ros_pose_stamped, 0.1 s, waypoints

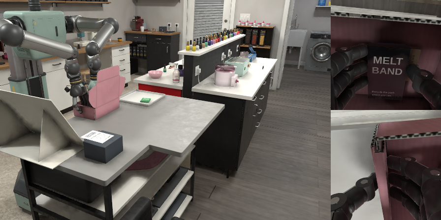R 489 -154 45, 17 0 -99, 0 100 0, 4, tips 0 -13 145, 23 9 146, 0 9 146, -23 9 146. L 489 -25 43, 0 0 -100, -1 100 0, 47, tips 0 35 145, 23 -30 146, 0 -30 146, -23 -30 146. Base. Camera 1508 -1204 588, -41 84 -36, 90 44 1
right_pose: {position: {x: 0.4895, y: -0.1535, z: 0.0454}, orientation: {x: -0.002, y: 0.997, z: 0.002, w: 0.083}}
right_gripper: {position: 0.0037}
right_thumb: {thumb_x: 0.0000, thumb_y: -0.0129, thumb_z: 0.1448}
right_index: {index_x: 0.0230, index_y: 0.0087, index_z: 0.1463}
right_middle: {middle_x: 0.0000, middle_y: 0.0085, middle_z: 0.1457}
right_ring: {ring_x: -0.0230, ring_y: 0.0089, ring_z: 0.1461}
left_pose: {position: {x: 0.4890, y: -0.0250, z: 0.0427}, orientation: {x: -0.004, y: 1.000, z: 0.000, w: 0.001}}
left_gripper: {position: 0.0475}
left_thumb: {thumb_x: 0.0000, thumb_y: 0.0351, thumb_z: 0.1450}
left_index: {index_x: 0.0230, index_y: -0.0305, index_z: 0.1465}
left_middle: {middle_x: 0.0000, middle_y: -0.0301, middle_z: 0.1462}
left_ring: {ring_x: -0.0230, ring_y: -0.0297, ring_z: 0.1462}
base: {forward: 0.0000, left: 0.0000, turn_left: 0.000}

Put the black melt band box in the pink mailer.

right_pose: {position: {x: 0.4894, y: -0.1538, z: 0.0455}, orientation: {x: 0.001, y: 0.997, z: 0.000, w: 0.083}}
right_gripper: {position: 0.0000}
right_thumb: {thumb_x: 0.0000, thumb_y: 0.0067, thumb_z: 0.1354}
right_index: {index_x: 0.0230, index_y: -0.0013, index_z: 0.1426}
right_middle: {middle_x: 0.0000, middle_y: -0.0055, middle_z: 0.1395}
right_ring: {ring_x: -0.0230, ring_y: 0.0005, ring_z: 0.1429}
left_pose: {position: {x: 0.4890, y: -0.0243, z: 0.0428}, orientation: {x: -0.004, y: 1.000, z: 0.000, w: 0.001}}
left_gripper: {position: 0.0496}
left_thumb: {thumb_x: 0.0000, thumb_y: 0.0362, thumb_z: 0.1450}
left_index: {index_x: 0.0230, index_y: -0.0315, index_z: 0.1465}
left_middle: {middle_x: 0.0000, middle_y: -0.0311, middle_z: 0.1463}
left_ring: {ring_x: -0.0230, ring_y: -0.0308, ring_z: 0.1463}
base: {forward: 0.0001, left: 0.0001, turn_left: 0.000}
